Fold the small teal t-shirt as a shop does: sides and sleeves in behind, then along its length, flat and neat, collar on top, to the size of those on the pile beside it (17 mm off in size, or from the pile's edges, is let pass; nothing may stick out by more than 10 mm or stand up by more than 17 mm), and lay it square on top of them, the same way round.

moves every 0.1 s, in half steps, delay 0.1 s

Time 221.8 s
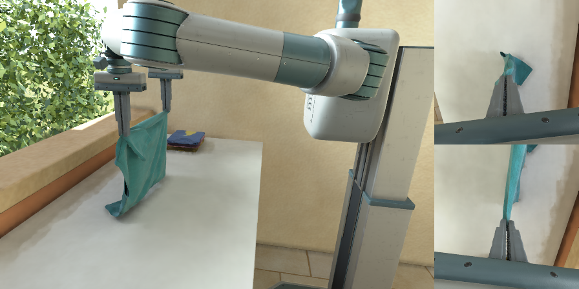C519 R450564540500600500401500517004e514502597 L435564450501600500400501507002e476497376

R538520493 L539522493
R545524492 L545524492
R551528493 L549528492
R554532492 L552532491
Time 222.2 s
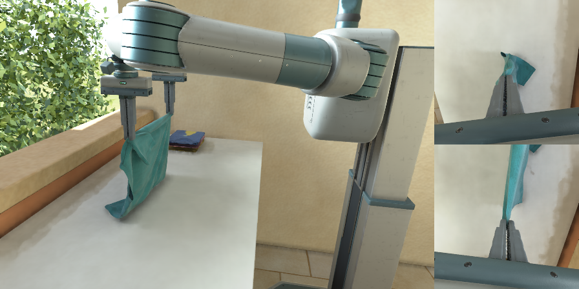C519 R455567539500600500401500516004e516504599 L440567450499600500400499508002e477498373

R556536493 L557536491
R558540492 L559540490
R559544490 L559544490
R562548489 L560548488e507518483
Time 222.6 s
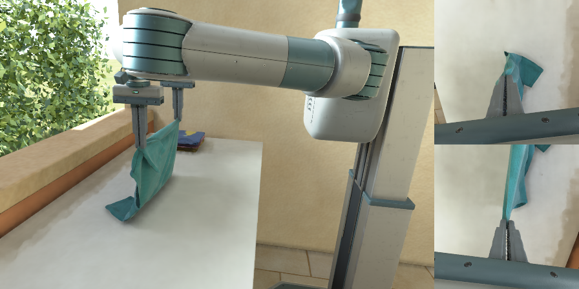C519 R463573538500600500401500517004e519507603 L448573448499600500400499508002e478502368

R564552490 L562552489e506522485
R563554492 L564554490
R564558490 L565558489
R564560490 L565560489
